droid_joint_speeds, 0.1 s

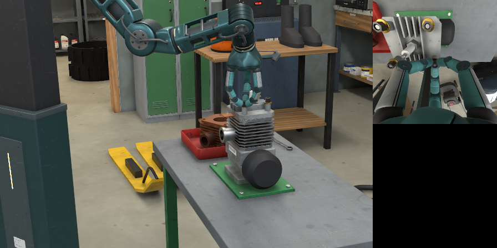R joints 72 34 74 41 -105 101, 297 -431 256, -1 0 -100, -94 -34 1, 9, tips 0 -13 150, 11 6 150, -11 6 151. Torso joints 828. Base. Camera -1030 -1164 664, 78 55 -30, 57 -82 -3

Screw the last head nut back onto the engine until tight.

[0.01, 0.02, -0.05, 0.00, 0.00, -0.02, 1.00, 0.000, 0.000, 0.000, 0.000, 0.000, 0.000, 0.000, 0.000, 0.000, 0.000, 0.000, 0.000, 0.00]
